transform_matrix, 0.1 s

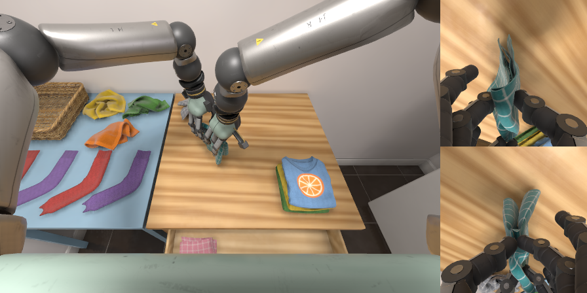R 508 -11 957, 23 5 -97, -60 79 -10, 0, tips 0 -5 143, 23 54 153, 0 11 147, -23 45 152. L 571 40 943, -9 -22 -97, 65 -76 11, 1, tips 0 8 144, 23 -47 152, 0 -11 148, -23 -45 152. Base. Head 0 54. Camera 129 0 1444, 58 0 -82, 0 -100 0
right matrix: -0.763 -0.605 0.228 0.508 -0.611 0.790 0.049 -0.011 -0.209 -0.102 -0.972 0.957; gripper: 0.000; thumb: 0.000 -0.005 0.143; index: 0.023 0.054 0.153; middle: 0.000 0.011 0.147; ring: -0.023 0.045 0.152
left matrix: 0.758 0.646 -0.089 0.571 0.618 -0.756 -0.216 0.040 -0.207 0.109 -0.972 0.943; gripper: 0.001; thumb: 0.000 0.008 0.144; index: 0.023 -0.047 0.152; middle: 0.000 -0.011 0.148; ring: -0.023 -0.045 0.152
base: 0.000 0.000 0.000
head: 0.001 0.950

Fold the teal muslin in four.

right matrix: -0.694 -0.679 0.239 0.512 -0.688 0.724 0.059 -0.015 -0.213 -0.124 -0.969 0.956; thumb: 0.000 -0.002 0.141; index: 0.023 0.053 0.153; middle: 0.000 0.004 0.145
left matrix: 0.685 0.726 -0.056 0.569 0.697 -0.676 -0.242 0.044 -0.213 0.126 -0.969 0.943; gripper: 0.000; thumb: 0.000 0.002 0.141; index: 0.023 -0.046 0.152; middle: 0.000 -0.005 0.146; ring: -0.023 -0.046 0.152
head: 0.003 0.950
